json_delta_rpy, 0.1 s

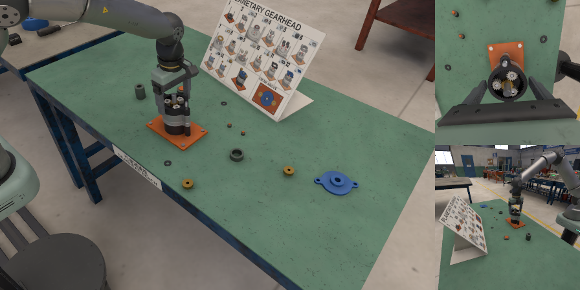R 519 -229 929, 0 0 -100, -100 1 0, 92. Base. Camera 13 -798 1509, 55 44 -71, 64 -77 3

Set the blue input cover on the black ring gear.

{"arm": {"position": {"x": 0.0, "y": 0.0, "z": 3.5}}}
